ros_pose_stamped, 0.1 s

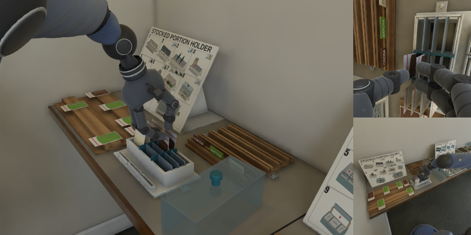R 707 -146 105, 39 2 -92, -92 -4 -39, 9, tips 0 -16 176, 15 15 178, -15 15 177. Base. Camera 342 -853 518, 45 78 -44, 86 -50 -1
pose: {position: {x: 0.7073, y: -0.1458, z: 0.1047}, orientation: {x: -0.710, y: 0.675, z: -0.136, w: 0.147}}
gripper: {position: 0.0088}
thumb: {thumb_x: 0.0000, thumb_y: -0.0163, thumb_z: 0.1762}
index: {index_x: 0.0152, index_y: 0.0154, index_z: 0.1777}
middle: {middle_x: -0.0152, middle_y: 0.0146, middle_z: 0.1770}
base: {forward: 0.0000, left: 0.0000, turn_left: 0.000}

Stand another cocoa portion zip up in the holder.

pose: {position: {x: 0.7114, y: -0.1458, z: 0.1062}, orientation: {x: -0.709, y: 0.675, z: -0.138, w: 0.152}}
gripper: {position: 0.0117}
thumb: {thumb_x: 0.0000, thumb_y: -0.0183, thumb_z: 0.1762}
index: {index_x: 0.0152, index_y: 0.0153, index_z: 0.1778}
middle: {middle_x: -0.0152, middle_y: 0.0165, middle_z: 0.1781}
base: {forward: 0.0000, left: -0.0001, turn_left: -0.001}
